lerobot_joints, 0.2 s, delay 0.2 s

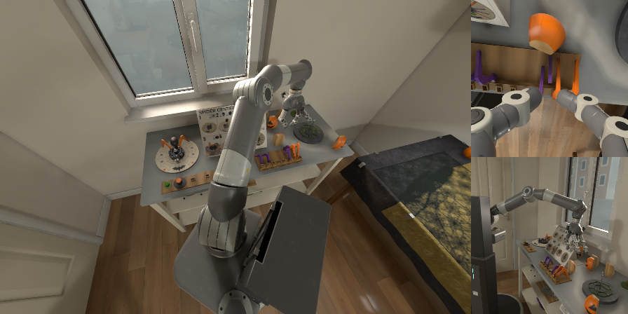R joints 75 54 -33 57 -9 95 4, 16 -682 211, -12 10 -99, -69 -72 1, 16, tips 0 -21 176, 30 125 157, 0 18 178, -30 122 160. Torso joints 788. Base. Head -63 53. Camera -27 90 829, 27 -54 -80, -89 -45 0
{"j1.pos": 75.2, "j2.pos": 54.4, "j3.pos": -33.2, "j4.pos": 57.4, "j5.pos": -9.3, "j6.pos": 94.7, "j7.pos": 3.6, "grip.pos": 11, "thumb_x.pos": 0.0, "thumb_y.pos": -20.8, "thumb_z.pos": 175.7, "index_x.pos": 30.3, "index_y.pos": 124.8, "index_z.pos": 156.8, "middle_x.pos": 0.0, "middle_y.pos": 18.5, "middle_z.pos": 178.0, "ring_x.pos": -30.3, "ring_y.pos": 121.6, "ring_z.pos": 159.7, "t1.pos": 787.9, "forward.pos": 0.0, "left.pos": 0.0, "turn_left.pos": 0.0, "pan.pos": -63.1, "tilt.pos": 52.9}

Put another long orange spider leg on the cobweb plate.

{"j1.pos": 79.0, "j2.pos": 59.0, "j3.pos": -36.1, "j4.pos": 58.7, "j5.pos": -4.3, "j6.pos": 88.5, "j7.pos": 14.0, "grip.pos": 10, "thumb_x.pos": 0.0, "thumb_y.pos": -20.5, "thumb_z.pos": 175.9, "index_x.pos": 30.3, "index_y.pos": 124.3, "index_z.pos": 157.8, "middle_x.pos": 0.0, "middle_y.pos": 18.5, "middle_z.pos": 177.7, "ring_x.pos": -30.3, "ring_y.pos": 124.9, "ring_z.pos": 156.6, "t1.pos": 787.9, "forward.pos": -0.3, "left.pos": 0.0, "turn_left.pos": 0.0, "pan.pos": -63.1, "tilt.pos": 52.9}
